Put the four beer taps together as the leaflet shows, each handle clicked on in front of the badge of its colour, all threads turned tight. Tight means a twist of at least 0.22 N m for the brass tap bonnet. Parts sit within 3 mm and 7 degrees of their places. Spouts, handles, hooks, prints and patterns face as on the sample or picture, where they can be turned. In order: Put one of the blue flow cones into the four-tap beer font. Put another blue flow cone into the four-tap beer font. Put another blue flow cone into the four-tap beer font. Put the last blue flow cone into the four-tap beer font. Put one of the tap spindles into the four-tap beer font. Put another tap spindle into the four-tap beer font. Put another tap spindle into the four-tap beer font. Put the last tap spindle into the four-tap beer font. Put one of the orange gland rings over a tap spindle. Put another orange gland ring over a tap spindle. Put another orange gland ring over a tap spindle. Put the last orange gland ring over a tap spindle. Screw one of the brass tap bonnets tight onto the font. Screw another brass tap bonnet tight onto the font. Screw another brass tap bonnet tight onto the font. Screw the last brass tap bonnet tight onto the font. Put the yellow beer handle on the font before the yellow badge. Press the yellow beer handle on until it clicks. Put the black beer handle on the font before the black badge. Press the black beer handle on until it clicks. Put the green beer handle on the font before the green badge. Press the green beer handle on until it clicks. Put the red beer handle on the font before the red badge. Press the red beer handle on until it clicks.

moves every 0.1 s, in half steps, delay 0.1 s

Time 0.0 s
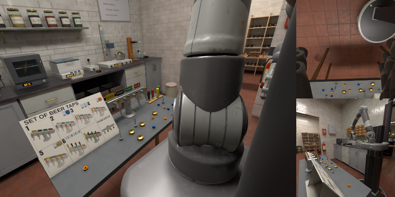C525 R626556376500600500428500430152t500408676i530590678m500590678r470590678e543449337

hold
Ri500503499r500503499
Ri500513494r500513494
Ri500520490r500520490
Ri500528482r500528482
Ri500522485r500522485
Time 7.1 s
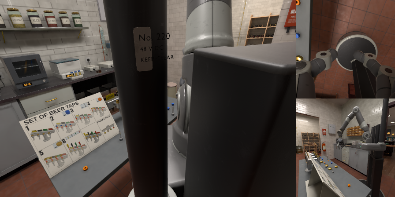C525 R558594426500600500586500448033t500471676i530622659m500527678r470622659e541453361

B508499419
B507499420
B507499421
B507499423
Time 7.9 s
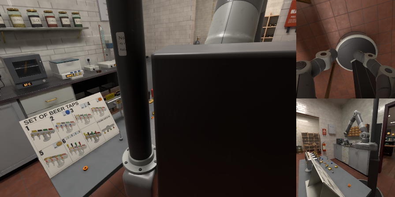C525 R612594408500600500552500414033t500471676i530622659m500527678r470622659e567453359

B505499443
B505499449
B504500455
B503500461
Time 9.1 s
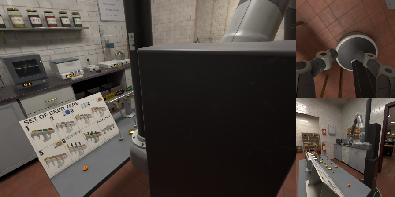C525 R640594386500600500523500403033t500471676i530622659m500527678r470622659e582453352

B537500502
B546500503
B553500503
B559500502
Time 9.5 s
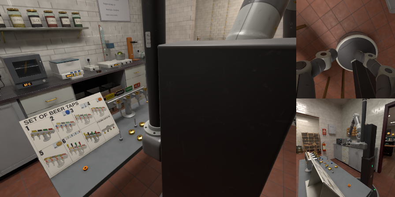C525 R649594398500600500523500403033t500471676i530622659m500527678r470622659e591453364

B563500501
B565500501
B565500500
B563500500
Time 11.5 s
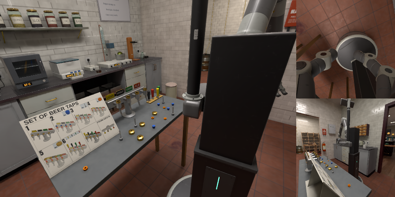C525 R678594469500600500538500407033t500471676i530622659m500527678r470622659e626453426

R498500500 B505500562
B506500566
B507500570
R500500502 B507500574
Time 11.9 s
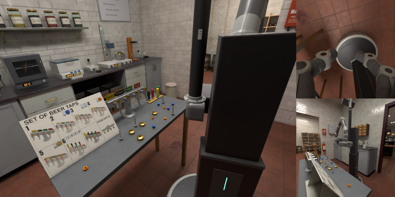C525 R662594486500600500554500416033t500471676i530622659m500527678r470622659e619453435

B507501577
B507501580
B507501581
B507501582
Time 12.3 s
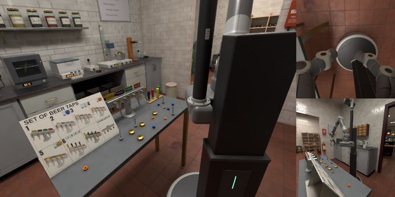C525 R637595504500600500573500431033t500471676i530622659m500527678r470622659e607453443

B508501582
B508501582
B507501581
B507501579
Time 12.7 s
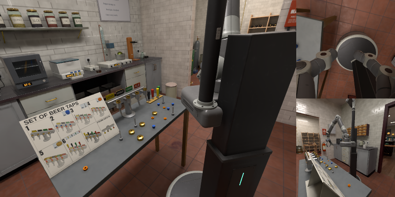C525 R607595515500600500588500452033t500471676i530622659m500527678r470622659e593453449

B507501577
B507501574
B506501570
B506501565
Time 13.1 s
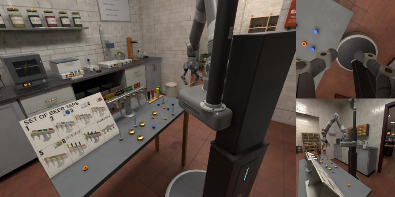C525 R576595519500600500597500474033t500471676i530622659m500527678r470622659e579453452

B505500561
B505500556
B505500551
B504500545
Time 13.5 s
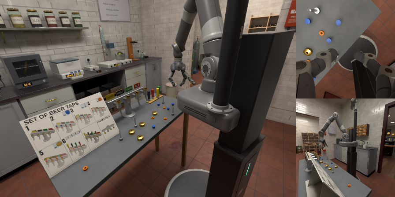C525 R552595516500600500600500493033t500471676i530622659m500527678r470622659e567453451

R502500500 B503500538
B503500531
B502500524
B501500518
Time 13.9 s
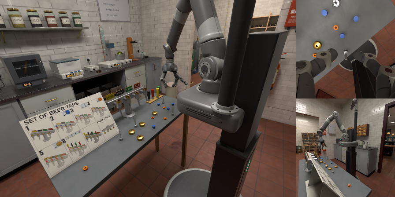C525 R537594512500600500600500505033t500471676i530622659m500527678r470622659e560453449

R502500500 B501500511
hold
hold
hold
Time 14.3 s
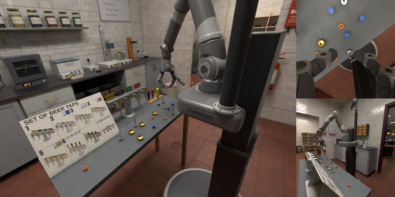C525 R533595510500600500600500509033t500471676i530622659m500527678r470622659e558453448

hold
hold
R509522513
R521546525
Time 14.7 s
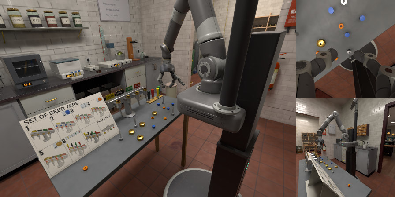C525 R533595510500600500600500509033t500471676i530622659m500527678r470622659e558453448

R528568536
R534580542
R537586544
R540584542
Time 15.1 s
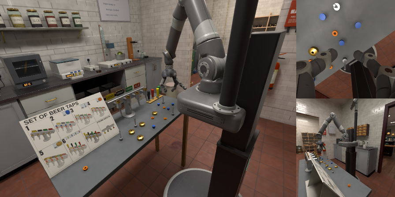C525 R539608518500600499600500509033t500471676i530622659m500527678r470622659e556460462

R536578538
R530570530
R519554519
R509534511
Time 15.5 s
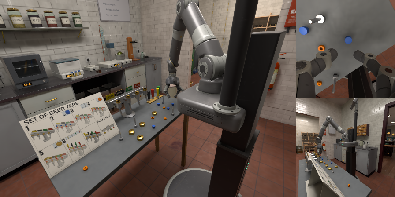C525 R547626526500600499600500509033t500471676i530622659m500527678r470622659e557472477

R504516504
hold
hold
hold
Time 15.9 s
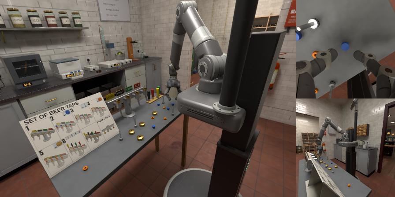C525 R548631528500600500600500509033t500471676i530622659m500527678r470622659e557476480

R498518498
R498538498e499526522
R498544500e498530526
R500536500e497526522
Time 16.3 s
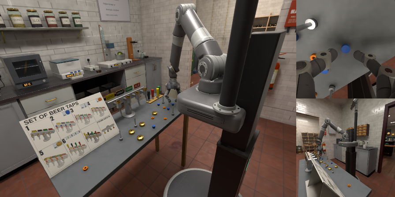C525 R547636528500600500600500509033t500471676i530622659m500527678r470622659e556478483

R500528498e497520516
R500522500e499516512
R500512500
hold
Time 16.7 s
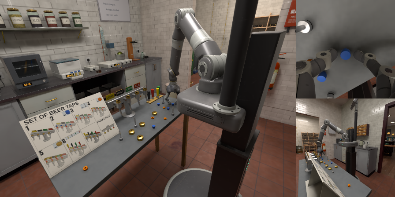C525 R548642527500600500600500509033t500471676i530622659m500527678r470622659e556483487

hold
hold
Rt500504500i500503497m500496500r500503497
Rt500507500m500493500
Rt500503500i500502499m500495499r500502499
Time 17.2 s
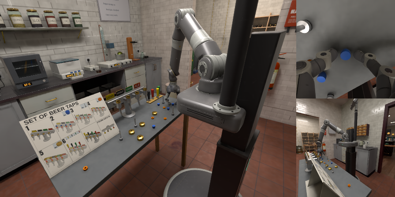C525 R548642527500600500600500509032t500471676i530622659m500526678r470622659e556484487

Rt500502500i500503497m500498500r500503497
Rt500504500m500495500
Rm500496500
Rt500504500m500496500
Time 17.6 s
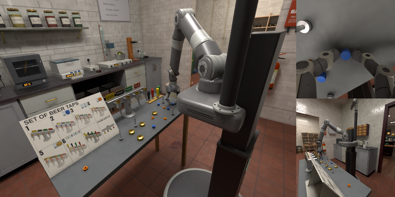C525 R548642527500600500600500509022t500476676i530624658m500521678r470624658e556484487

Rt500501500m500498499
Rt500503499i500496504m500493498r500496504
Rt500505498i500493506m500491497r500493506
R500498500i500493506r500493506
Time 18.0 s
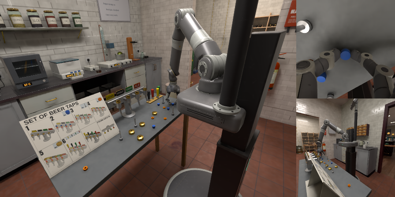C525 R548642527500600500600500509018t500478676i530623658m500519678r470623658e556483487

R498486498t500506498i500492506m500491497r500492506
R492472494i500492506r500492506
R475456480i500492506r500492506
R456444467i500492505r500492505
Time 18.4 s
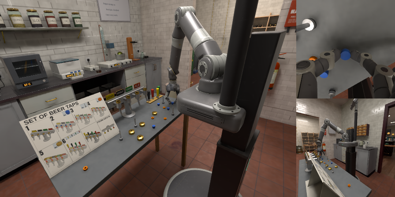C525 R546638526500600500600500509017t500478676i530614666m500519678r470614666e556481485

R441442454i500492505r500492505
R433446448500502498500i500492505r500492505
R429448444i500492505r500492505
R427450443498502500500e474464440
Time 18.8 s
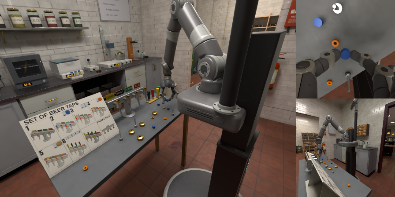C525 R533625516500600501600500508017t500478676i530604672m500519678r470604672e548471473

R429452444498504500500e481468443
R429452444e480470441
R429450444498502500500
R429448446498504500500
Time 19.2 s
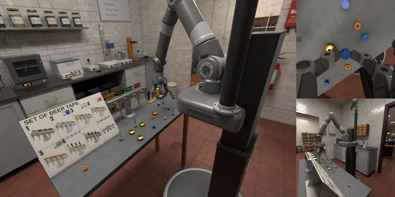C525 R517614503501600500600499506017t500478676i530600675m500519678r470600675e543463458

R431448448500504500500
R431448448
R429446448498502502500
R427448447498504502500
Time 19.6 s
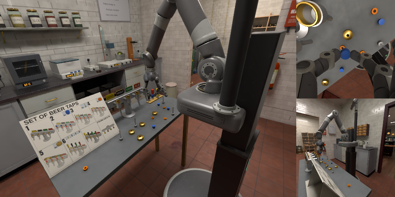C525 R501602491500600500600500503017t500478676i530600675m500519678r470600675e540457445

R425452449
R421456449500502500500
R419462451500504500500
R417468453
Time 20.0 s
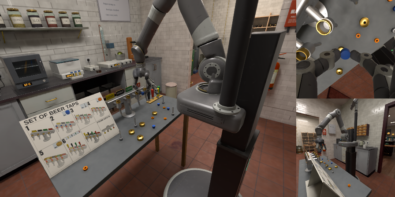C525 R484592480500600501600500500017t500478676i530600675m500519678r470600675e539454435

R413474453498502500500
R409478454500504500500
R408484456e462518494
R410490457500502502500
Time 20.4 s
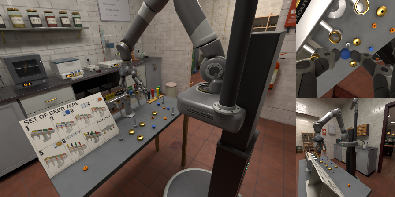C525 R464586469501600500600499498017t500478676i530600675m500519678r470600675e533456431

R416498461
R428502468
R447508477
R469510486
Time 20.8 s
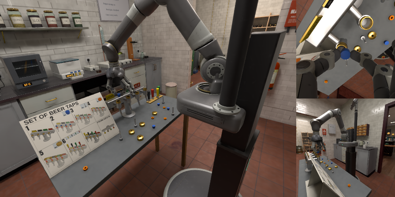C525 R446586461501600500600499497017t500478676i530600675m500519678r470600675e523461429

R488506495
R496502500
hold
hold
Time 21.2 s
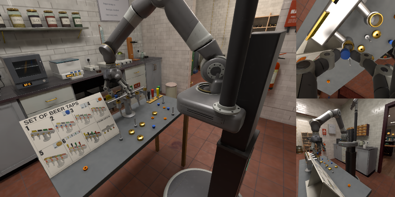C525 R444587460500600500600500497017t500478676i530600675m500519678r470600675e520463429

R510504499
R516510495
R512512497
R504514498
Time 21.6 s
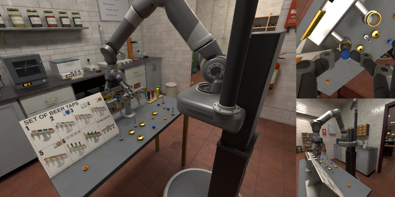C525 R446589459500600500600500497017t500478676i530600675m500519678r470600675e521463429

R500514500
R498512500
R500512500
R500510500
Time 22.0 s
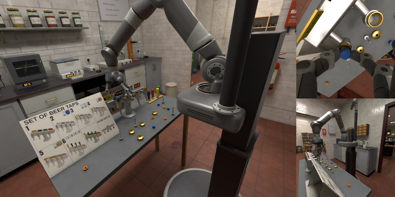C525 R446592459500600500600500497017t500478676i530600675m500519678r470600675e520464429

R500506500
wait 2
Rt500504499m500493498
R500502500t500501499m500498499
R500500500t500499500m500501500
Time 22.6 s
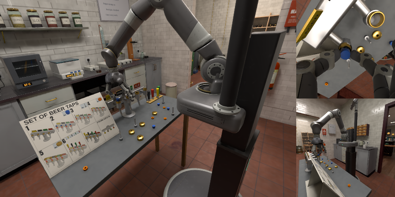C525 R446593459500600500600500497017t500478676i530600675m500519678r470600675e519464430

Rt500498500m500502500
Rt500497500m500503500
Rt500495500m500504500
Rt500494500i500512493m500506500r500512493
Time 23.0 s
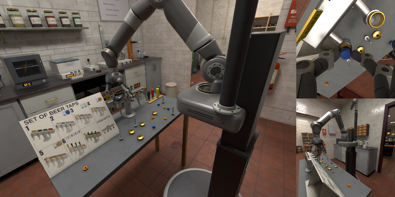C525 R446593459500600500600500497021t500476676i530600675m500521678r470600675e519464430

Rt500496500i500515491r500515491
Ri500514491r500514491
R504498500i500509493r500509493
R518486497i500506495r500506495
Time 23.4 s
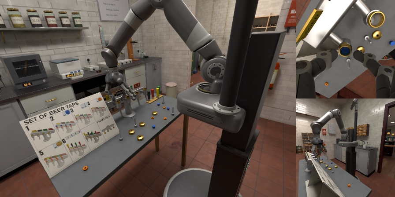C525 R446593459500600500600500497032t500471676i530613667m500526678r470613667e519464430

R539476492i500505496r500505496
R567488486
R589508483i500505495r500505495
R593530484i500505496r500505496
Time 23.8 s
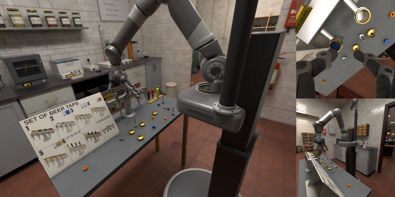C525 R454590458499600500600501497032t500471676i530617664m500527678r470617664e526459428

R587548485i500505496r500505496
R579560489i500509492r500509492
R573566490i500505496r500505496
R571570488i500504496r500504496
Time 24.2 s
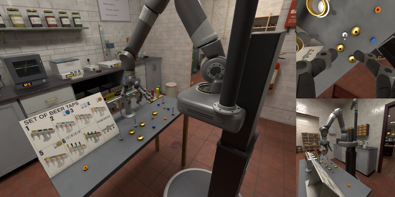C525 R474600454499600500600501497032t500471676i530621660m500527678r470621660e532456427

R571572486i500502498r500502498
R571570484
R571568482
R563560484
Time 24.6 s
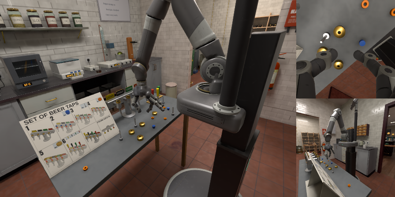C525 R489616451500600500600500497032t500471676i530625657m500527678r470624657e529458430

R553554487
R537542490
R522528493
R508514498
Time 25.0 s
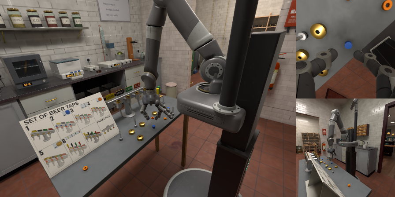C525 R501628448500600500600500497032t500471676i530625657m500527678r470625657e523463436

R502504500
hold
hold
R502520498
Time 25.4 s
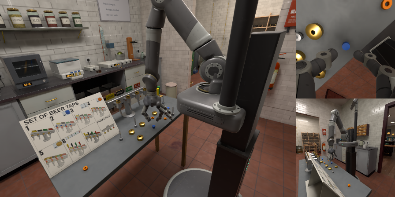C525 R502630448500600500600500497032t500471676i530625657m500527678r470625657e522464437

R502540496
R500546498
R500540500
R502532500
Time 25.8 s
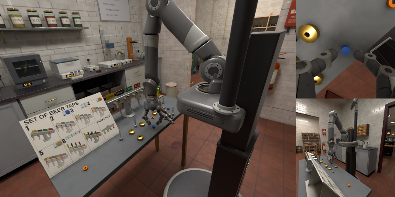C525 R502638448500600500600500497032t500471676i530625657m500527678r470625657e516470440

R502522500
R500512500
hold
hold
